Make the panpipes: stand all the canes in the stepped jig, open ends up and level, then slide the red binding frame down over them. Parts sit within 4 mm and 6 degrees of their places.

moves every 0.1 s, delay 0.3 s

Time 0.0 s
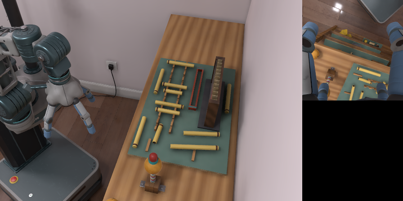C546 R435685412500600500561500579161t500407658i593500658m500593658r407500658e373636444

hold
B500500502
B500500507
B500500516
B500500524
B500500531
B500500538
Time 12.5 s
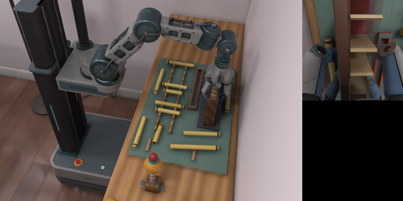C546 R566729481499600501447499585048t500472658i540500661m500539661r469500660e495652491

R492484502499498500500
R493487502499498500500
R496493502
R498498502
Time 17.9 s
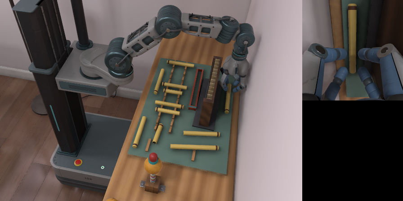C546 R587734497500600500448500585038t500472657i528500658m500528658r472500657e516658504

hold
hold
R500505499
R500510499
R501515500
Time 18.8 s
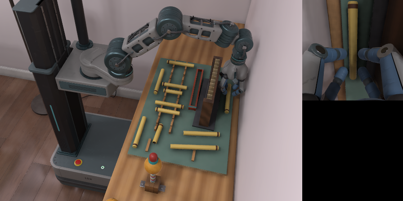C546 R587740497500600500448500585038t500472657i528500658m500528658r472500657e516659503

R500508500
hold
hold
R500500500
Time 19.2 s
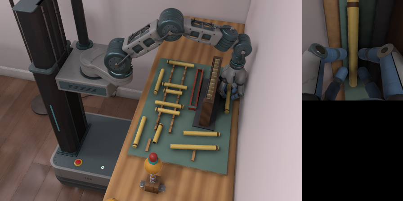C546 R587745497500600500448500585038t500472657i528500658m500528658r472500657e517661503

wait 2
Rt500506500i494500500m500494500r506500500
hold
Rr505500500
Rt500503500m500497500r503500500
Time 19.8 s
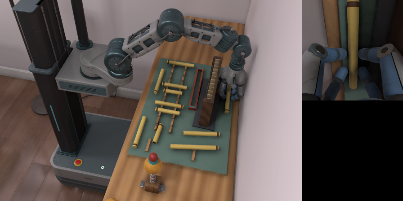C546 R587745496500600500448500585038t500472657i528500658m500528658r472500657e518661503

Rt500504500i496500499m500495499r504500500
Rt500505499i494500498m500493498r505500499
Rt500506499i493500497m500492497r507500498
Rt500507498i492500497m500491497r507500497
Rt500507497i491500497m500490496r508500496
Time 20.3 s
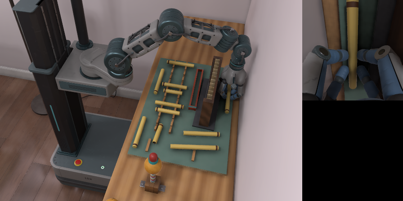C546 R587745496500600500448500585028t500477658i524500658m500524658r476500658e517661503

Rt500507496i491500496r508500495
hold
hold
Rt500499500i499500500m500499499r499500501
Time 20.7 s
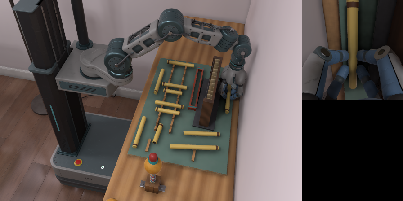C546 R587745496500600500448500585026t500478658i523500658m500523658r478500658e517661503

R499500498
R498500493t500498500i498500499m500498498r498500502
R496501485m500497497r499500502
R495501478t500501500i497500498m500495497r501500501
R493501472t500503500r503500500
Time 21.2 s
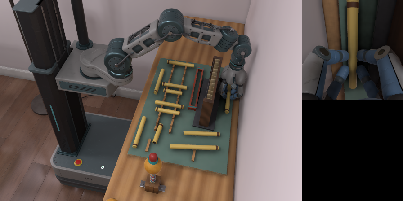C546 R587745496500600500448500585027t500477658i523500658m500523658r477500657e517661503

R492501469
R492501468
R492501468
R492501467
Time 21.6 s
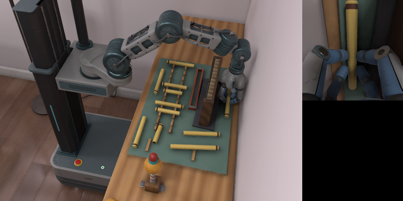C546 R584745487500600500448500585026t500476658i521500657m500522656r476500659e515661497

R492501467
R492501467
R492501467
R492501468
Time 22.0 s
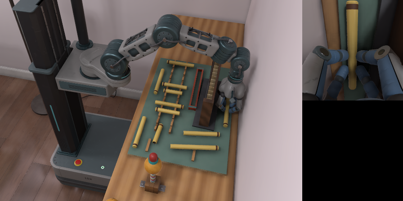C546 R582745475500600500447500585026t500477658i521500657m500522656r476500660e514661492

R493501469
R494501474
R495501480
R496501488
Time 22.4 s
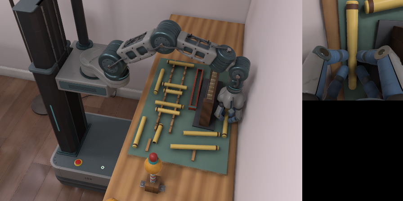C546 R578745462500600500448500585026t500477658i521500657m500522656r476500660e512663486

R498501494
hold
hold
hold
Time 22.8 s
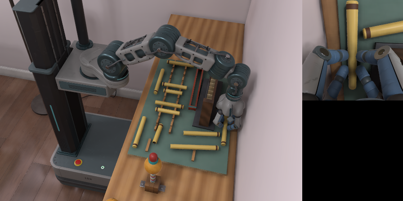C546 R576745453500600500448500585026t500477658i521500657m500522656r476500660e511664481

Rt500486499i507500499m500507499r493500500
Rt500488498r491500500
Rt500489497i507500499m500507499
Rt500496500i507500500m500507500r490500500
Rt500501502i503500501m500504501r492500501
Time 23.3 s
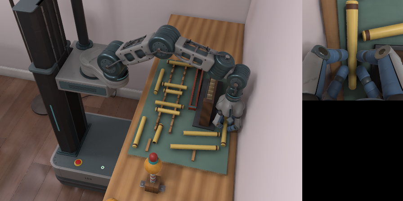C546 R576745453500600500448500585039t500468657i525500656m500525655r474500659e511664481

Rt500503502m500501501r494500502
Rt500504501r502500502
Ri499500500r507500501
Rr508500501
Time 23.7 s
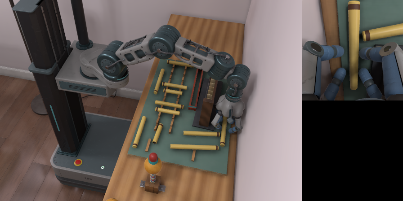C546 R576746453500600500448500585047t500465658i531500656m500531655r467500659e511664481

R499501500r508500501
Rr510500499
Rr511500497
Rr509500496
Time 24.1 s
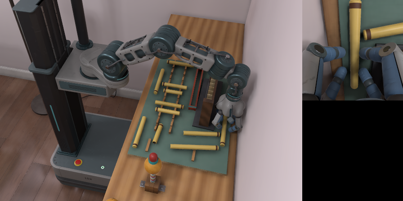C546 R576745453501600500447500585043t500468658i530500657m500530656r470500661e511664481

R499499500r500500498
R500493500r492500499
R500482500t500501500m500500501r492500500
R500472499i500500501r494500499
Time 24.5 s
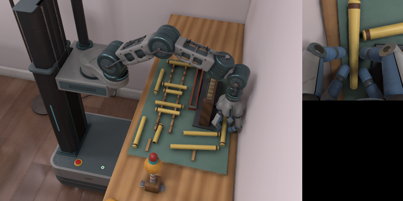C546 R576745453500600500448500585043t500468658i530500656m500530656r479500659e511664481

R500462499r497500499
R500455500m500500501
R497449497499501498500
R492444492497503494500t500500499r499500500
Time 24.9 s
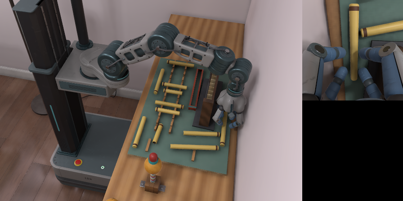C546 R576736453500600500448500585042t500469658i530500657m500530657r471500658e510662482

R486442488496504492500
R482442489495504491500
R480444492495505491500
R477444498495505491500
